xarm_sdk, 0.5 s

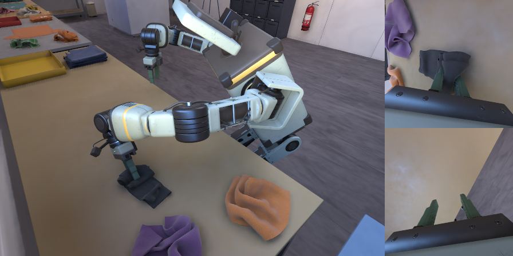R 469 -200 134, 1 0 -100, -45 -89 -1, 54. L 573 340 24, -29 49 -82, 43 -70 -57, 23. Base. Camera 461 872 626, -14 -78 -61, -98 17 0
right.set_servo_cartesian([469.3, -200.1, 133.6, -179.7, -0.5, -27.0])
right.set_gripper_position(420)
left.set_servo_cartesian([572.6, 340.5, 24.3, -145.0, -0.6, 31.1])
left.set_gripper_position(177)
base.move(0.0, 0.0, 0.0)

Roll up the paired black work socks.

right.set_servo_cartesian([469.4, -199.8, 134.1, -179.7, -0.6, -27.0])
left.set_servo_cartesian([572.6, 341.4, 28.7, -147.1, -0.4, 31.2])
left.set_gripper_position(123)
base.move(0.2, -0.1, 0.0)
